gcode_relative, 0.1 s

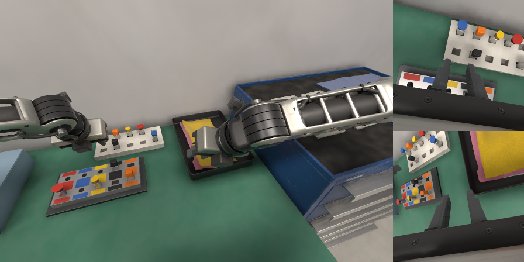R 411 -138 130, 56 32 -76, -5 -91 -42, 29. L 586 120 96, 54 -3 -84, -6 -100 0, 28. Base. Head -20 40. Camera 120 -29 466, 72 -26 -64, -34 -94 0

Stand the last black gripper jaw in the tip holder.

T2 G91 G1 X10.0 Y-9.6 Z-2.7
